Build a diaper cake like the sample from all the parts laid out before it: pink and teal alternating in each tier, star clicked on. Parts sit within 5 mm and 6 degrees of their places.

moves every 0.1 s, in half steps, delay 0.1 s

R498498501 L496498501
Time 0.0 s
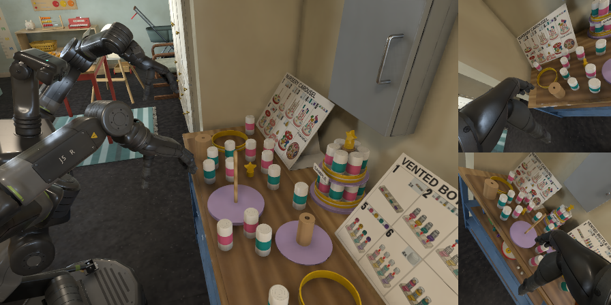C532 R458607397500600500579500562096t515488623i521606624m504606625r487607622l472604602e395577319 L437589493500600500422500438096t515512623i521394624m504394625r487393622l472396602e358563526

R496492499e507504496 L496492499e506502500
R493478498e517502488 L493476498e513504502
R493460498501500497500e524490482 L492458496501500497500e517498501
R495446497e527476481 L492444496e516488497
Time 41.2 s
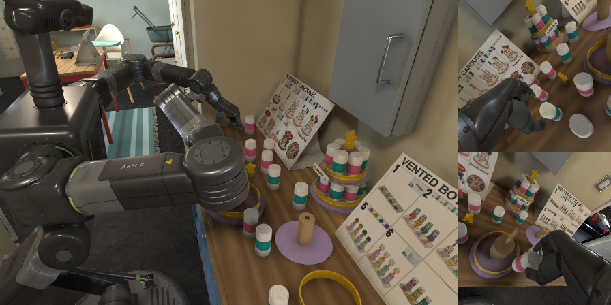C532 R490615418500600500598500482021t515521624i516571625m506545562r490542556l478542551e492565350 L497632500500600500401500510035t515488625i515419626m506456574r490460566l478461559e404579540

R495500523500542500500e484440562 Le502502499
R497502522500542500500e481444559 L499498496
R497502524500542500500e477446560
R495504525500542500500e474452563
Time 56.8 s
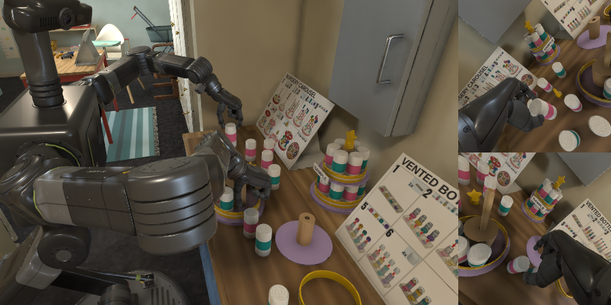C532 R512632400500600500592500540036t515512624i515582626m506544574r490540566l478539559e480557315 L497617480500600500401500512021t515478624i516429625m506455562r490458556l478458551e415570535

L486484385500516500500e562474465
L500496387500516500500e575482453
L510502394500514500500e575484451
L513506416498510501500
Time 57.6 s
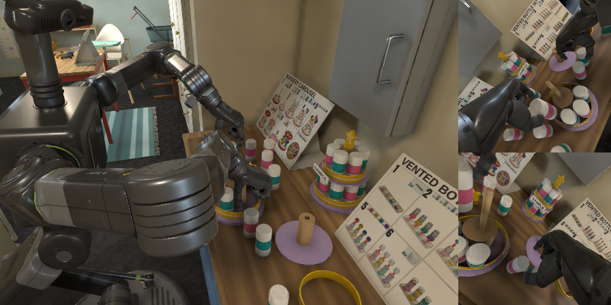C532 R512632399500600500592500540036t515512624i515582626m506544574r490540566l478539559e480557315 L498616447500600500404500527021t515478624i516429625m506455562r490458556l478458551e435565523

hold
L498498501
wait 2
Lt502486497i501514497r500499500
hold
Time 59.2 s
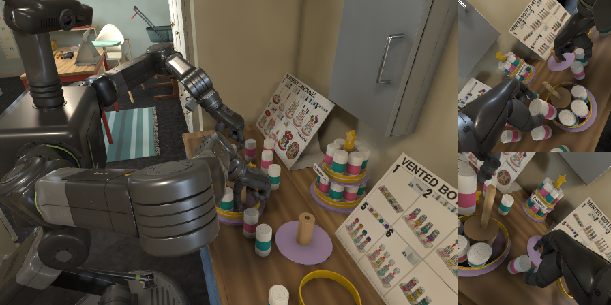C532 R512635400500600500592500540036t515512624i515582626m506544574r490540566l478539559e482560316 L499620447500600500404499528021t516478624i515429625m506455562r490457556l478458551e436568522

R497546499t500505500i500495500 L498562501497500499500
R497536499t500505500e508518506 L496568501497500499500e504534501
R498520501t500504500i500495500e504506507 L496564499
R498506501t500504500i500495500 L497556499t500490498i501511498
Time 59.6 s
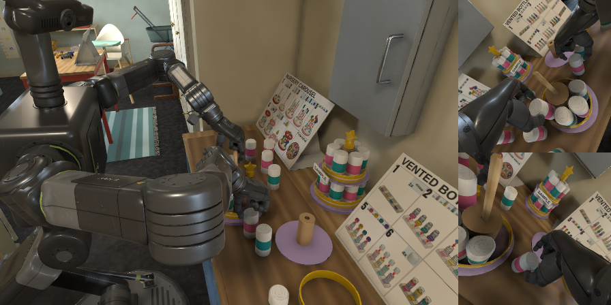C532 R512643400500600500592500540030t515515624i515578626m506544574r490540566l478539559e483564317 L499630447500600499404500528021t516478624i515429625m506455562r490457556l478458551e436573523

Rt500504500i500494500 L497546499t500497499i500504499
Ri500494500 L500536500502500499500t500501500i500499500
Rt499500500i500499500 L500520500t500501500
R498496501t500505500i500495499r500500499 Lt500501500i500498500
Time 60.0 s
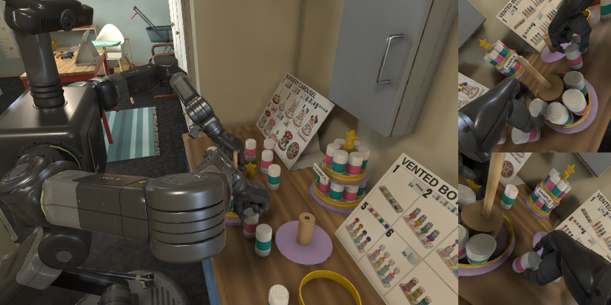C532 R512644400500600500592500540024t515519624i515572626m506544574r490540566l478539559e484564317 L499641447500600500404500528024t516480624i514428625m506455562r490457556l478458551e438579522

R498482501t501510498i501490497m500500497r500500497l501501498 Lt500502500i500498500
R497464503500498500500t501515497i501485496 L496496501t500503500i500497500
R494438514500490500500i501487497m500500497r500500497l501501497 L496482501
R488420527500482500500t501515497i501486497m500500497r500500497 L497464503i501498500m500501504r500501502l500501501
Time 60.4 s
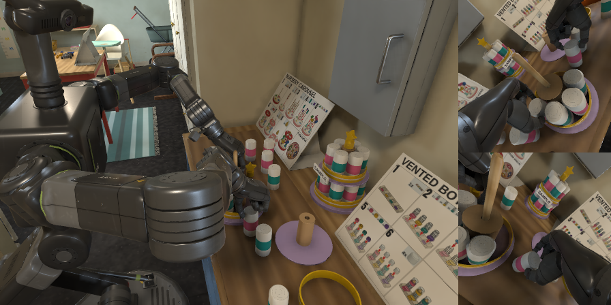C532 R512640400500600500591500541022t515520624i515570625m506544571r490540564l479540557e483561317 L499641447500600500404500528027t516483624i514425625m506455562r490457556l478458551e438578523

R484404541500474500500m500500497r500500497l500500498e487446511 L490452520t500505500i501494500m500502507r500502506l501502505
R480402550500470500500m500500497r500500497l500500498e487442519 L480454544t499505500m500502507r500501504l500501503
R478410557500468500500 L465468574m500500506r500503504l501501505
R478430555500470500500m500500497r500501497l500501498 L455486596m500499505r500502504l501501504e408496559
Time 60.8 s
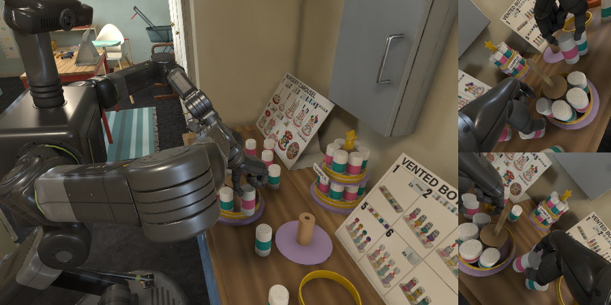C532 R509625407500600500584500554021t515521624i514570625m506544568r490540561l479540555e480553318 L497634450500600500404501528033t516487624i515420625m506457569r490459560l478460555e433575526

R482458548500476500500 L451494608e391502560
R485484538502484499500 L451496610l500500502e383504554
R490500526502490499500m500501497r500501498l500501498 L454496605m500500501r500500502l500500501
R492502515500494500500 L457496596r500499502l500500501
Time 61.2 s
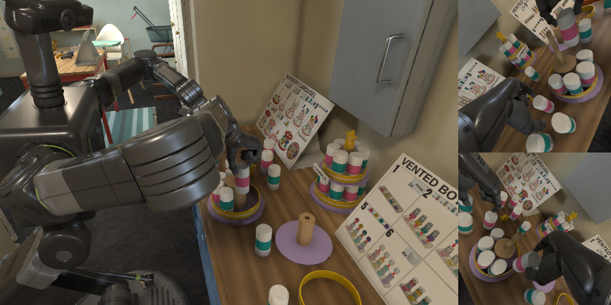C532 R506616417500600500574500567021t515521624i514570625m507544565r490541558l478541553e481548323 L488632470501600499404501528036t515488624i515419625m506456574r490461564l479461559e413575537

R496502506 L467496574
Rr499501499 L476496550
L488498523
L496498506
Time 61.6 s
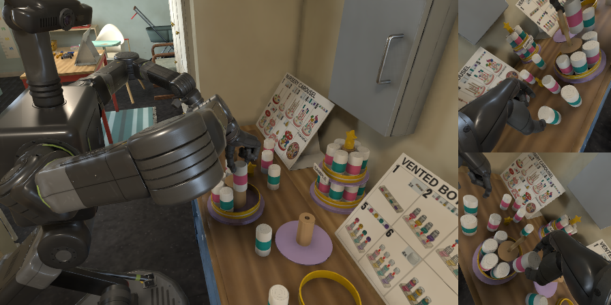C532 R505616419500600499572500569022t515521624i514570625m507545563r490542556l478542551e481548325 L480632486501600499404501528036t515489624i515419625m506457574r490460566l478461560e394577541

hold
hold
hold
hold
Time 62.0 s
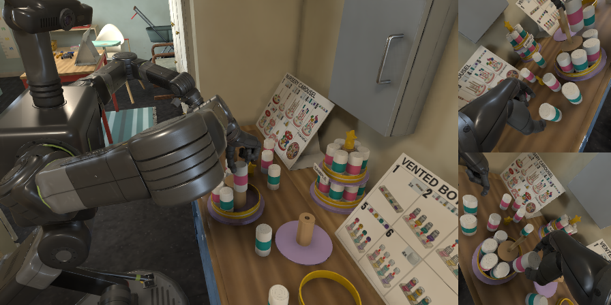C532 R505616419500600499572500569022t515521624i514570625m507545563r490542556l478542551e481548325 L480632487500600500404500528036t515489624i515419625m506457574r490460566l478461560e395577541

hold
R499496496t500514497r500501499
L499496496
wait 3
R499510496 L497510499
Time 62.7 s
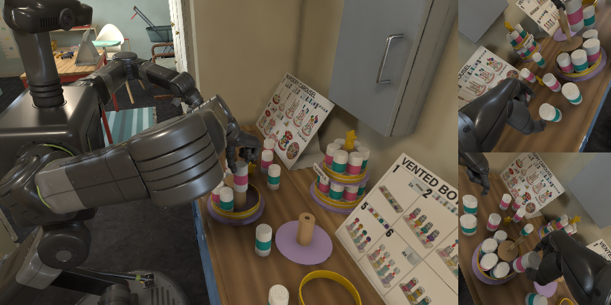C532 R505616419500600500572500569022t514521624i514570625m507545563r490543556l478542551e481548325 L480632487500600500404500528036t515489624i515419625m506457574r490460566l478461560e395577541

R498526494 L499526498
R496544495503500501500 L499542498
R497554497504500501500 L499550498t500497500i500503500
R499562496507500502500e514540498 L499546498t500495500i500505500
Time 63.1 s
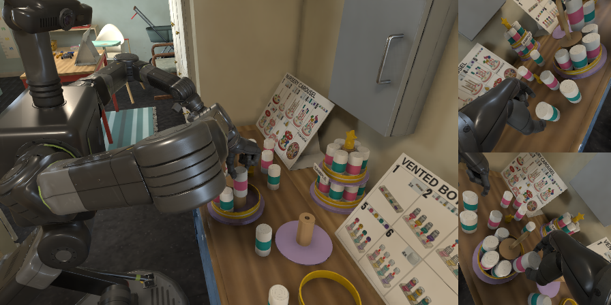C532 R505622419500600500572500569022t514521624i514570625m507545563r490543556l478542551e482551325 L481638486500600500404500528036t515488624i515419625m506457574r490460566l478461560e395579541

R501568496507500502500e515544500 L497536499t500495500
R499566496e514538504 L497518499t500496500i500505500
R497556499502500499500t500510498i502490498 Lt500496500i500505500
R498544501497500497500t500503500i501496500 Lt500496500i500505500
